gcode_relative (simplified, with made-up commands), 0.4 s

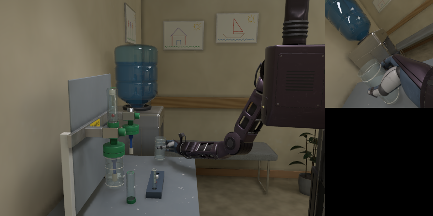R 564 -442 98, 98 8 -17, 9 -100 1, 52, tips 12 6 104, 17 70 105, 3 72 105, -10 71 102, -23 67 92. Base. Camera 201 869 519, 26 -95 -16, -97 -26 0

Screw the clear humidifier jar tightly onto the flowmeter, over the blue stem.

G91 G1 X24.7 Y67.2 Z12.1 A0.2 B0.1 C21.3 S35.4
M100 (thumb) 0.0 5.5 -1.0
M100 (index) 0.0 -6.4 -1.3
M100 (middle) 0.0 -3.5 -0.4
M100 (ring) 0.0 -1.2 0.0
M100 (little) 0.2 -1.6 0.0
